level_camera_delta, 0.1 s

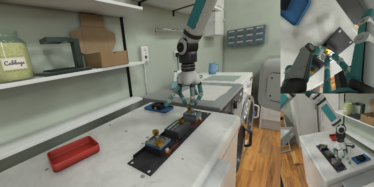R 203 240 694, 0 100 0, 60 0 -80, 27, tips 0 -22 146, 111 -36 130, 12 18 147, -13 18 146, -113 -37 129. Base. Camera 313, -3 24 97, 99 11 0

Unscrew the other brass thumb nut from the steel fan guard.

R500513501500500500495t500503500i501500499m498496500r502497500l500500500 B500500500
